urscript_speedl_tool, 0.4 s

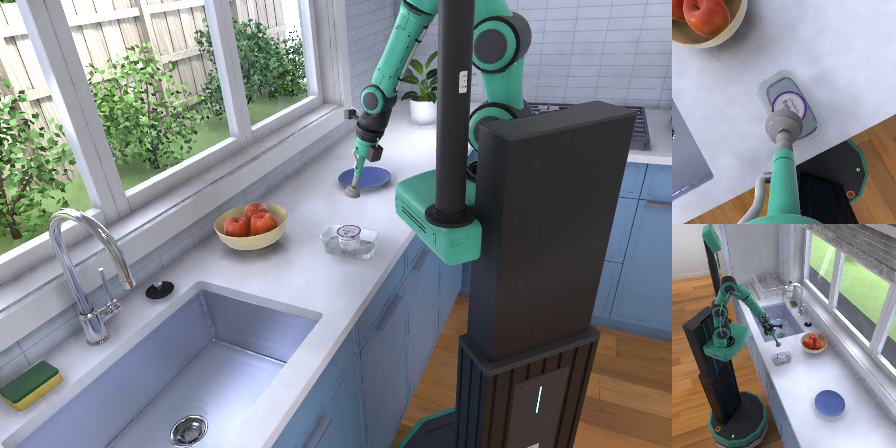R -3 526 1120, -28 94 18, 79 12 60, 40. Camera 1632, -4 48 88, 100 9 0

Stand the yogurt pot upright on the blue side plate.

speedl(in_tool([-0.028, 0.010, 0.082, 0.00, 0.00, 0.00]), a=5)
rq_move(0)
